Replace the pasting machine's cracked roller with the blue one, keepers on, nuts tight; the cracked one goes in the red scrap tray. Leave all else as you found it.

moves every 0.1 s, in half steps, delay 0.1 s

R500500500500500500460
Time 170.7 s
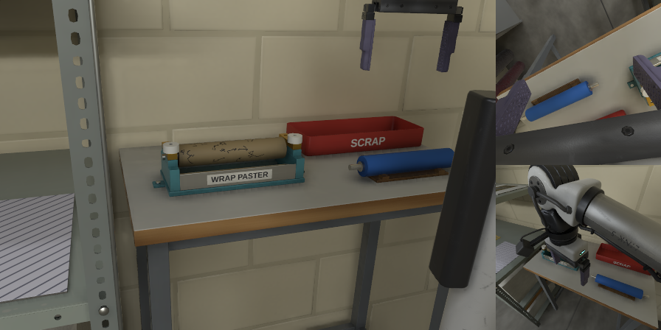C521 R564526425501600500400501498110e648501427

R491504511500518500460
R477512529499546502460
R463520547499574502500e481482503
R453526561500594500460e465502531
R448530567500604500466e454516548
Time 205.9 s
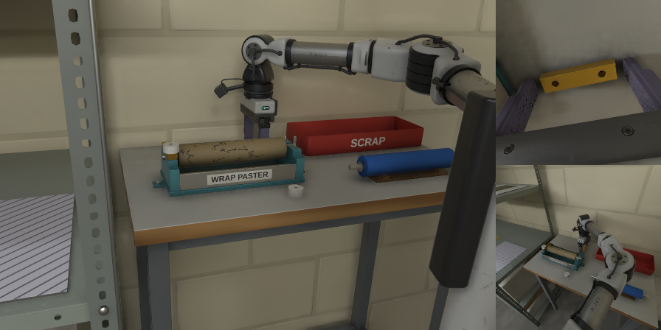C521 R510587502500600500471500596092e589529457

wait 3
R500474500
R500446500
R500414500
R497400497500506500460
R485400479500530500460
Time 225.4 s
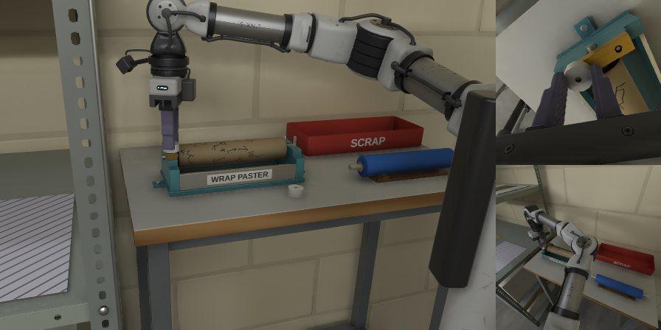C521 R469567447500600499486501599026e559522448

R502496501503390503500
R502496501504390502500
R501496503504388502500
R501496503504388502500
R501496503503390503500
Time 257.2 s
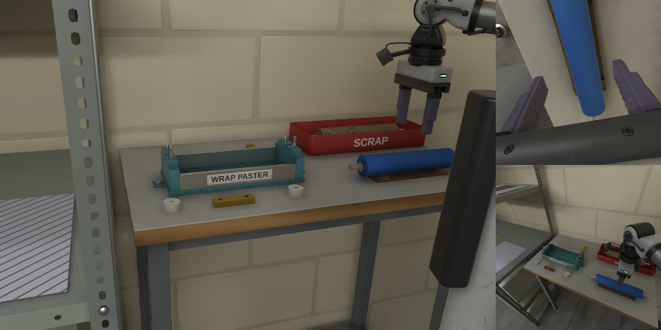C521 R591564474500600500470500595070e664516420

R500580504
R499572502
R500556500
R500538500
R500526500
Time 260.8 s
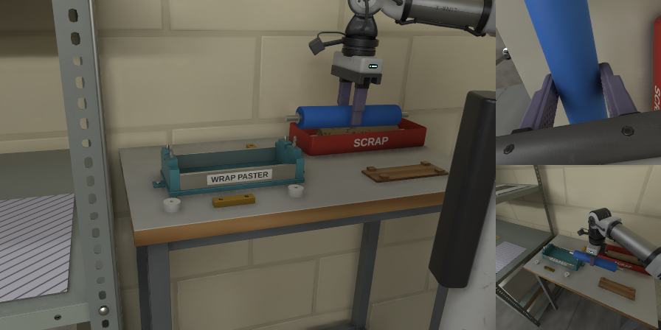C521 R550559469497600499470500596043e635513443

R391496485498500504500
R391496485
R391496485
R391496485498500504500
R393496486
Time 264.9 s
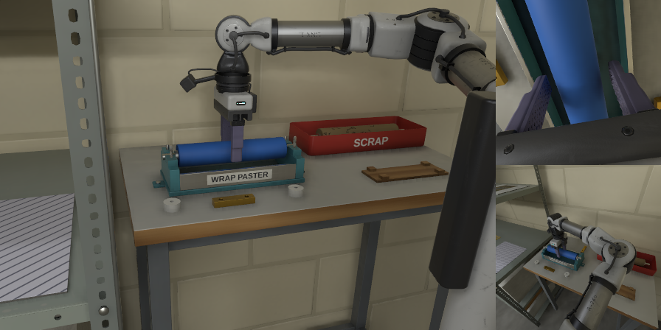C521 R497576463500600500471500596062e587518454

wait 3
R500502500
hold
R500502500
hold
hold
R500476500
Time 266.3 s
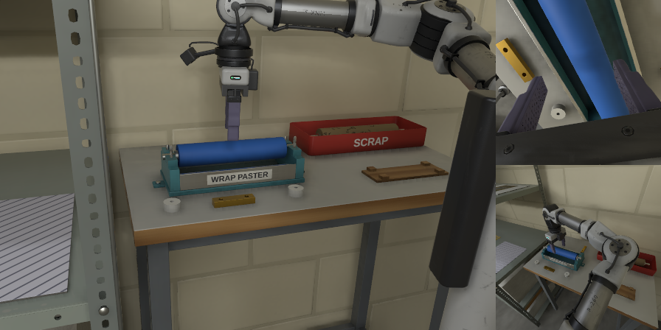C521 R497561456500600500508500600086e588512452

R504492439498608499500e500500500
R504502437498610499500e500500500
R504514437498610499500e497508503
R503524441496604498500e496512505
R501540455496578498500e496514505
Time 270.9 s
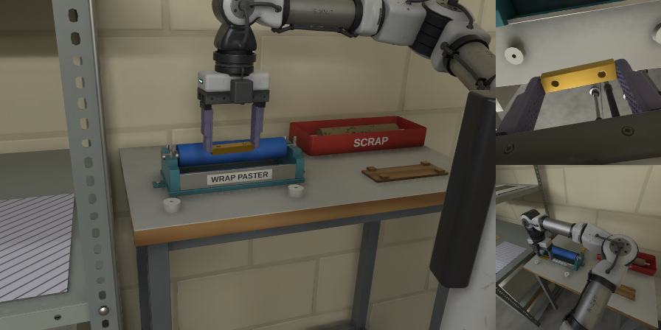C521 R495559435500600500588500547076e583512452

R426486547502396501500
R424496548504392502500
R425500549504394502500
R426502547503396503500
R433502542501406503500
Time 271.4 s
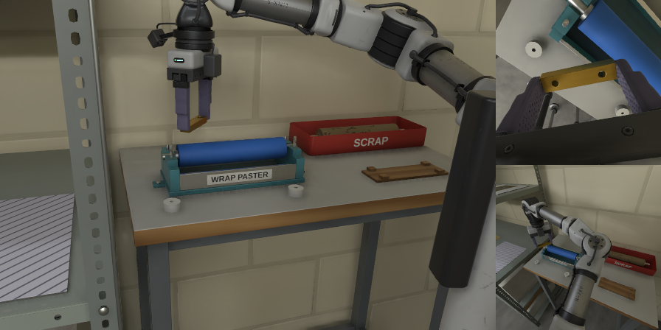C521 R477555447501600500516500599076e563519449

R447502534502424501500
R469500522502454501500
R488500508
hold
R500500500502500501500
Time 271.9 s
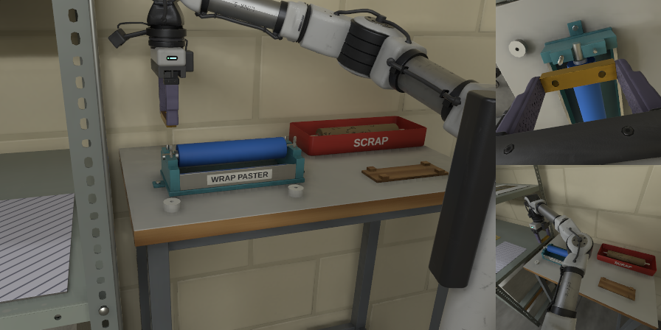C521 R468556453500600499470501596076e555520446

hold
R500502500
R500516500
R501530498
R501536498
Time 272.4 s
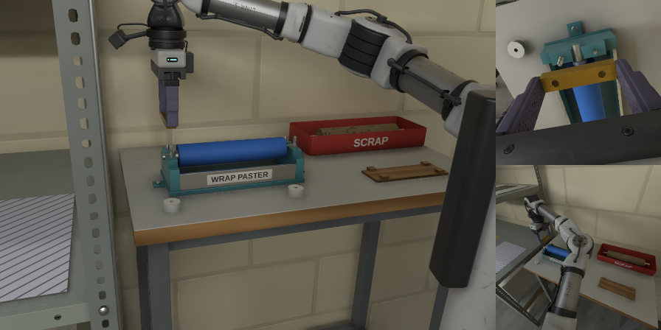C521 R467557453500600500470500596076e556521446

R501530498
R500522500
R500514500
R500510500
R500510500
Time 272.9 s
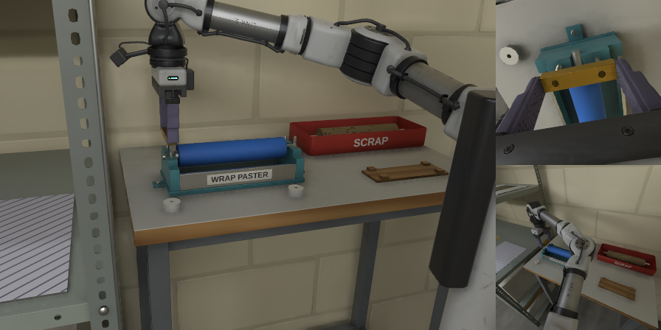C521 R468564453500600500470500596076e557524448

R500510500
R500512500
R500512500
R500514500
R498512499
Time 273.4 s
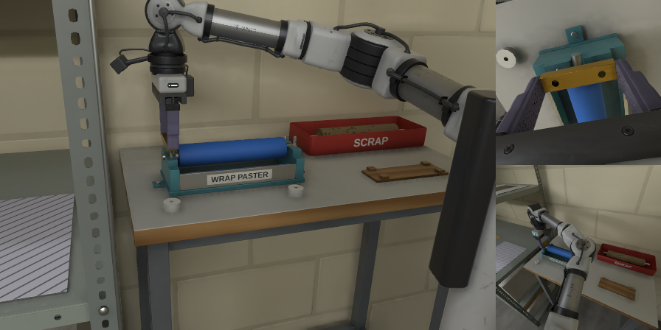C521 R468568453500600500470500595076e557526448

R498510499
R500510500
R500512500
R500510500
hold
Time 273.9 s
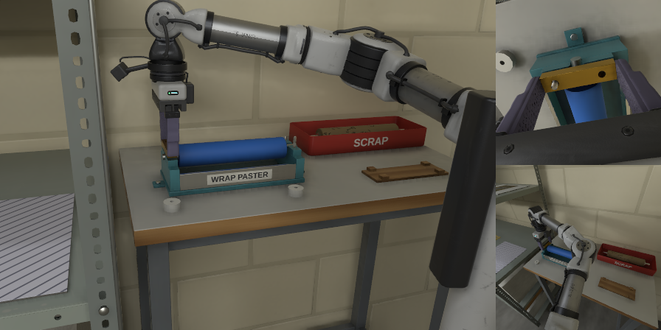C521 R467571453500600500470500596076e557527449

hold
R500500500500500500514
hold
hold
hold
hold
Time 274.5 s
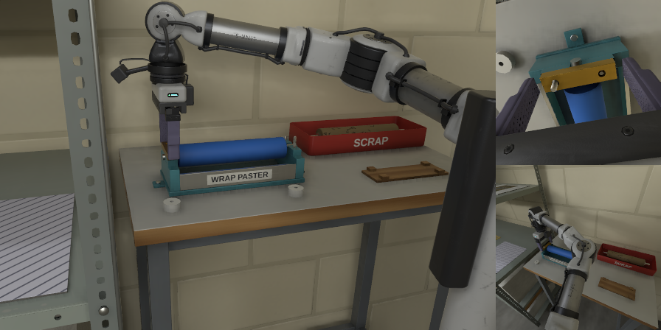C521 R467571453500600500470500596090e557527449

hold
R500476494500492500500
R502452484500480500460
R508444456500448500500
R511456431502416501500
R514474415502396501500
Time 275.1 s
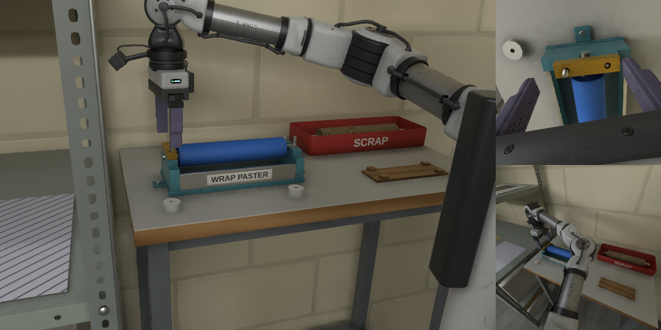C521 R468564449500600500454500589090e557524448

R515492411500390500500e506494500
R515514411500390500500e502498501
R515530417500398500500e501508503
R512544440500428500500
R507550468498460499500
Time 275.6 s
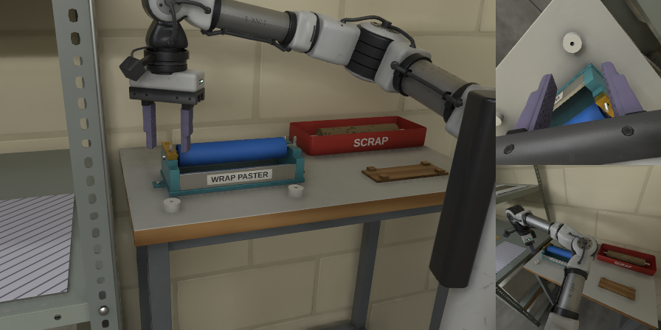C521 R471563427500600501401500515050e558523448

R503536488498484499500
hold
hold
hold
hold
R500528511
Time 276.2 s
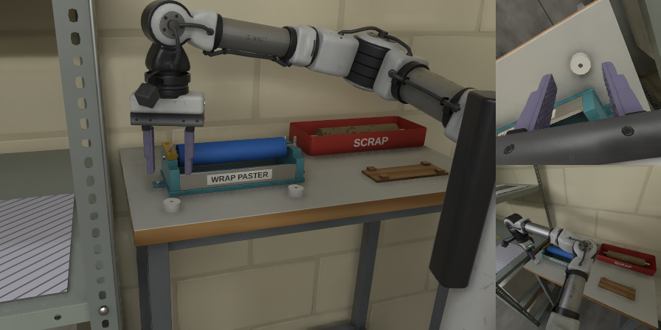C521 R472570422500600500400500496050e558527449

R501556520500498500500
R500568522
R499560513
R500546504
R499532502
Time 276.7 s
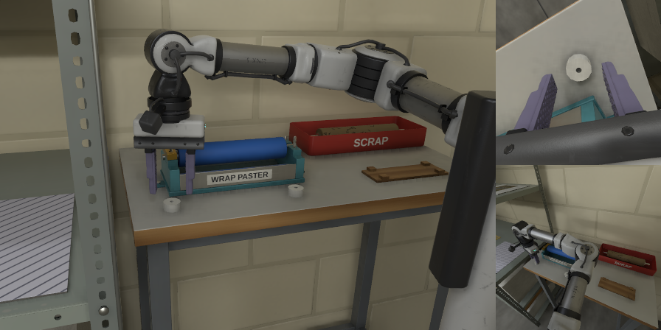C521 R472582426500600500400500495050e559533451

R499516502
hold
hold
R500498500500500500460
R500500500500500500460
R500500500500500500460
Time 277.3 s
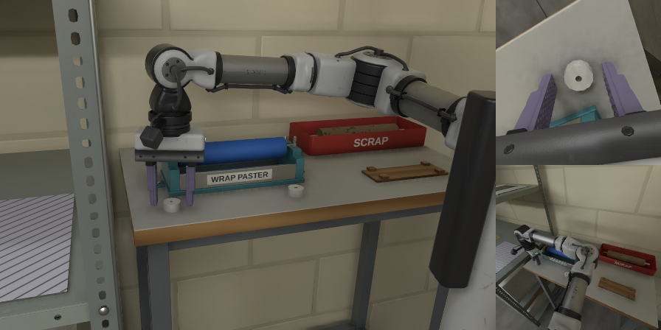C521 R472587426500600500400500495050e560535451

R500500500500500500460
R500500500500500500469
hold
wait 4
R500492500
R500482500
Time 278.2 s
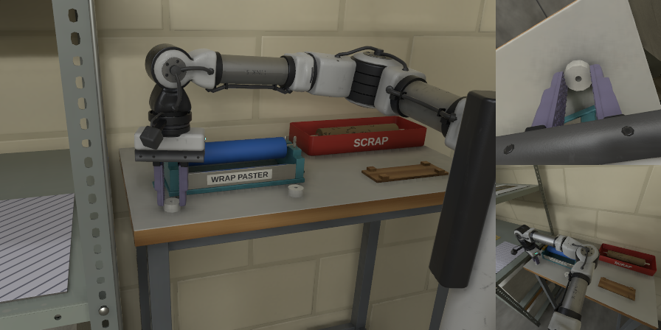C521 R472587426500600500400500495026e560535451

R500466500
R500452500
R500432500
R502414501500498500500
R500406506500492500500
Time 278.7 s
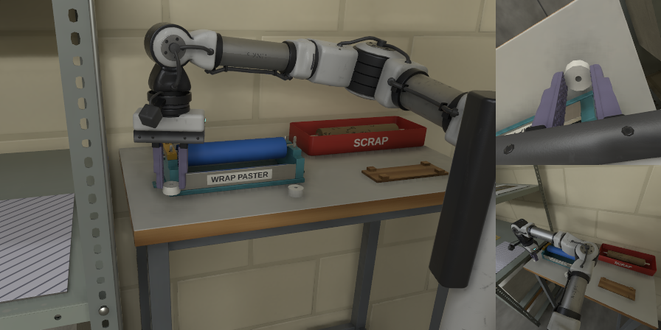C521 R472574426500600500400500495026e559527450

R498406514500480500500
R494422534502452501500
R490444554502424501500e496474490
R490470567502408501500e499478493
R489488569502404501500e495494496
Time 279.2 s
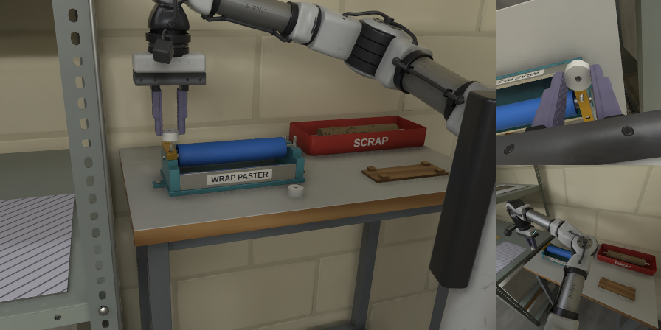C521 R471555433500600500407500464026e558520447

R491498563502410501500e492506499
R491502553502422501500
R495500533502452501500
hold
R499500502502496501500
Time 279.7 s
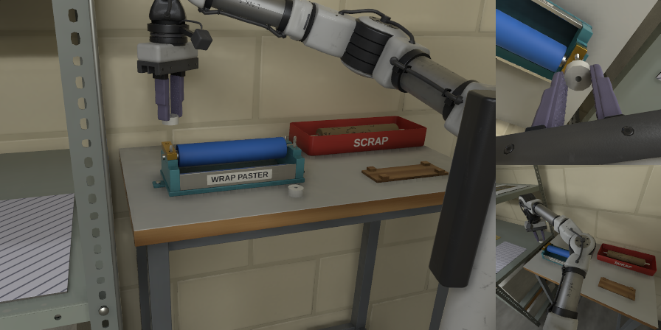C521 R469553447500600499452500412026e557520446

hold
hold
R500516500500484500500
R501534498500470500500
R500542500500476500500
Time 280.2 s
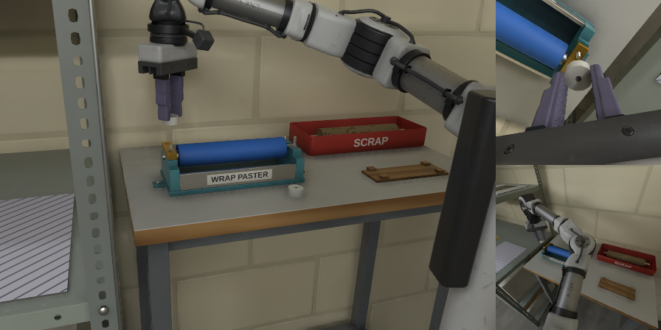C521 R469554447500600500457500410026e557521447

R500538500
R500528500
R500522500500504500500
R500512500500528500500
R500508500498552499500
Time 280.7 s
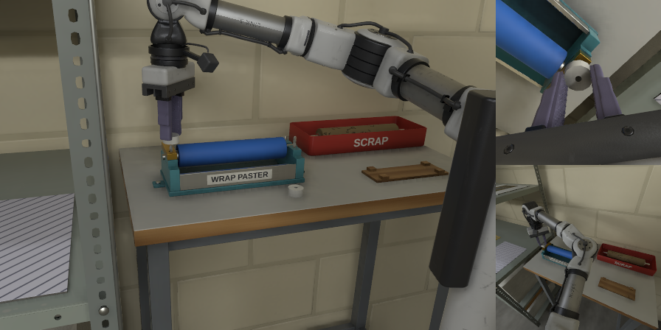C521 R469564447500600500464500407026e558526449

R500504500498566499500
R500506500498568499500
R500506500500568500500
R500506500500562500500
R500504500500540500500
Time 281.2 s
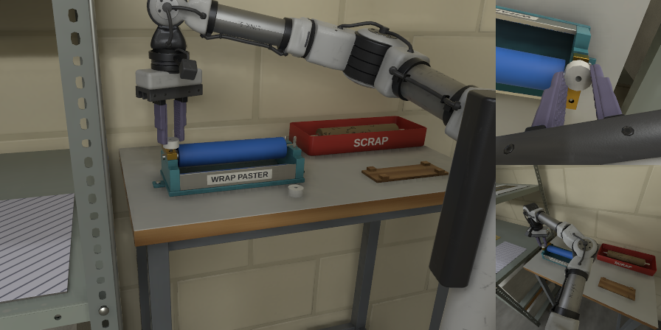C521 R469565447500600500419500442026e559525449

hold
R500500500
R500498500500500500500
R500500500
R500502500
R500506500
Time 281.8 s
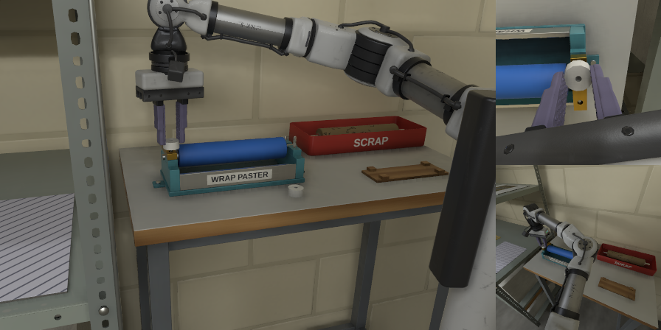C521 R469566447500600500412500452026e559525449

R500508500
R500508500500508500500
R500504500500542500500
R502504501498582499500
R502504501498604499500
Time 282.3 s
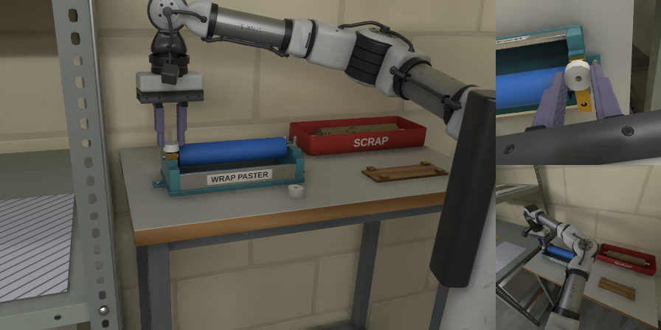C521 R469566447500600500402500479026e559524449

R502504501498608499500
R503504499498610499500
R503504499496610498500
R503504499496610498500
R503504499496608498500
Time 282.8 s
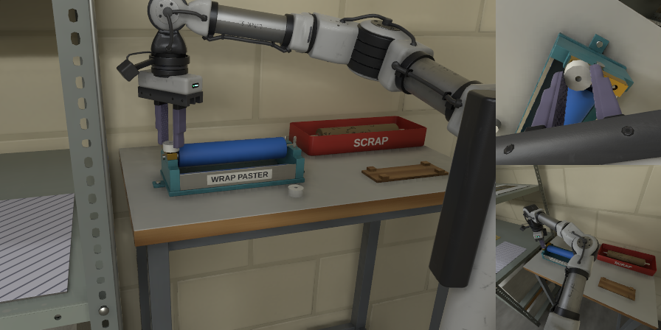C521 R469566447499600501427499568026e560521448

R503504499496608498500
R503504499496610498500
R503504499497610497500
R503504497495610496500
R503504497494610498500
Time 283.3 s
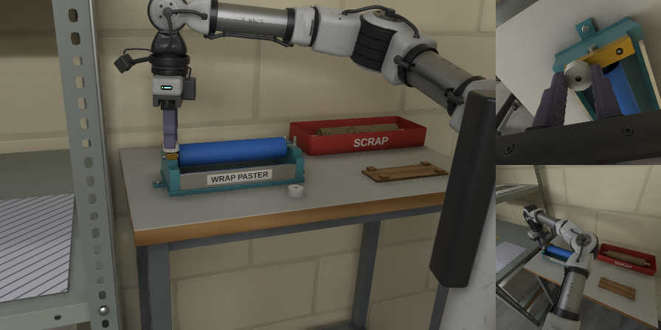C521 R469566447499600501515499599026e560517447

R503504497496610498500
R503504497496608498500
R503504497496608498500
R502504496494610498500e502492496
R502504496496610498500
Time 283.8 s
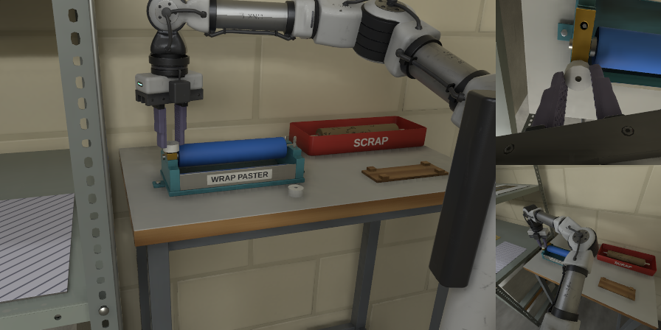C521 R469566447500600501590500544026e560513445

R502504496496610498500e501508503
R502504496496608498500
R502504496496608498500
R502504496496610498500e503508503
R502504496496610498500
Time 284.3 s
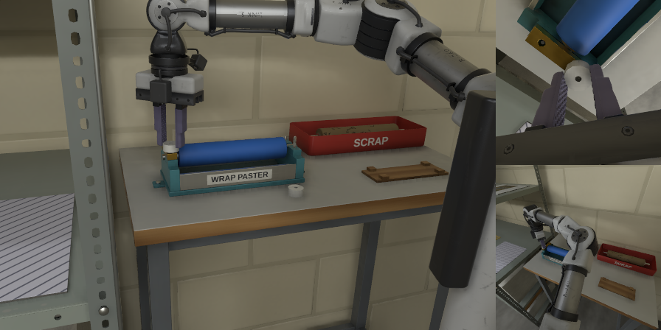C521 R469566447500600501592501460026e560512445

R502504496496602498511e499504502
R502504496496566498500
hold
hold
R500500500500494500500
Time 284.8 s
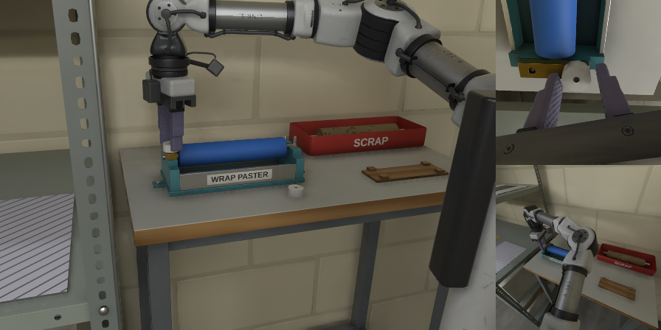C521 R469567447500600500554500416037e560513445

R500498500500458500500
R500498500502416501500
R501498503501394503500
R502496501502392501500
R500498500502392501500
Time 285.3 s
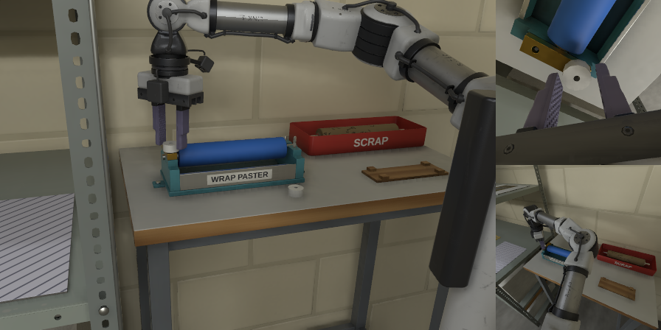C521 R469566447500600500592500460037e560515446

R498500499502390501500
R499500502502390501500
R500500500502390501500
R500500500502390501500
R500500500502390501500
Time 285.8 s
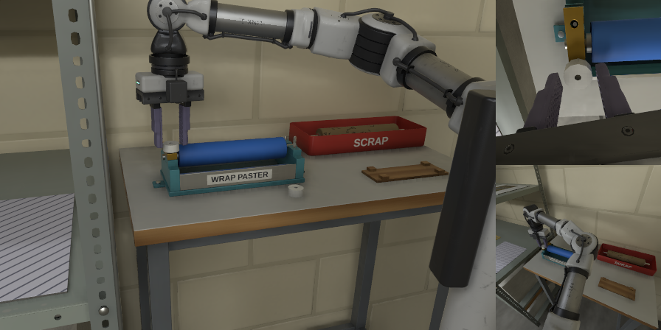C521 R469566447500600500578500562037e560520448

R500500500500390500500
R500500500500390500500
R500498500501390503500
R500500500501390503500
R500500500502392501500
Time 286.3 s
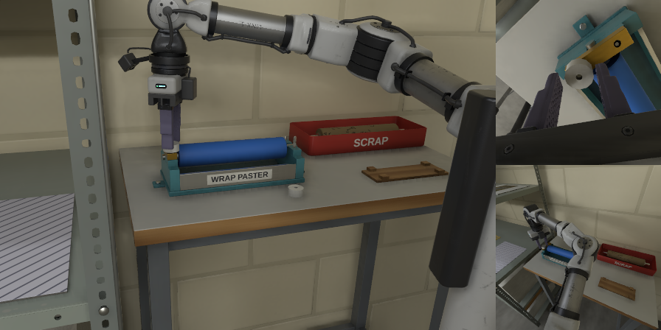C521 R469566447500600500502500600037e559522448

R500500500502392501500
R500500500502390501500
R500500500502390501500
R500502500502390501500
R500502500502390501500
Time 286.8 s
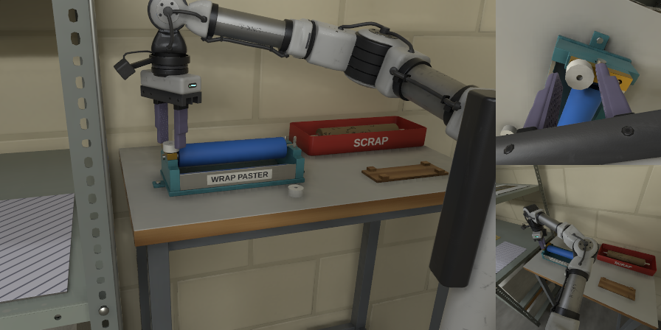C521 R469566447500600500413500549037e559526449

R499502502502390501500
R500502500502390501500
R500502500502390501500
R500500500502398501500
R500500500500434500500
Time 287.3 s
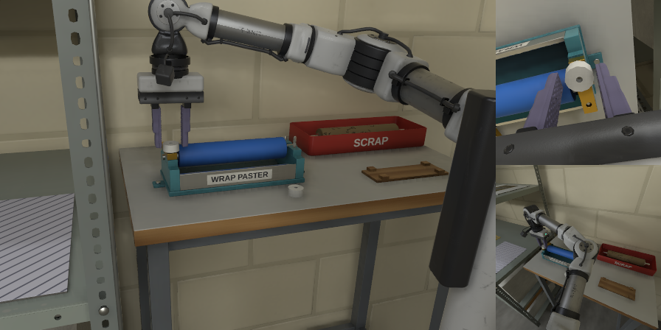C521 R469567447500600500410500456037e559528449

R500500500
R500500500500496500500
R500500500500500500463
hold
hold
hold
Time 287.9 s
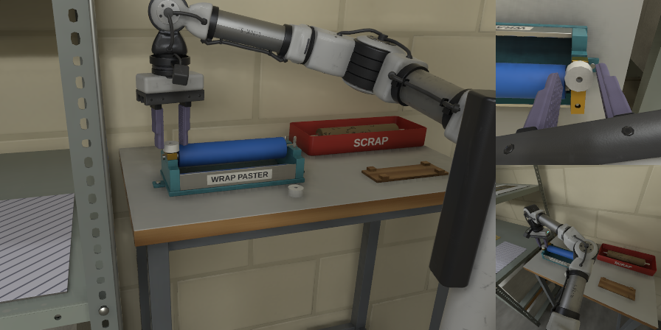C521 R469567447500600500416500446034e558528449

hold
hold
R500500500500508500500
R500500500500544500500
R500500500498584499500
